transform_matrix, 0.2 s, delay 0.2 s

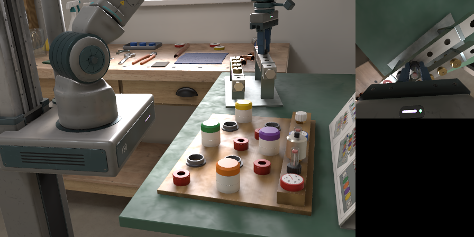R 488 465 136, 0 0 -100, -46 -89 0, 26. Base. Camera 484 -824 397, -21 91 -36, 98 21 -6
matrix: 0.889 -0.458 0.002 0.488 -0.458 -0.889 0.002 0.465 0.001 -0.003 -1.000 0.136; gripper: 0.026
base: 0.000 0.000 0.000

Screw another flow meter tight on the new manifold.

matrix: 0.172 -0.985 0.001 0.488 -0.985 -0.172 0.000 0.466 0.000 -0.001 -1.000 0.135; gripper: 0.019
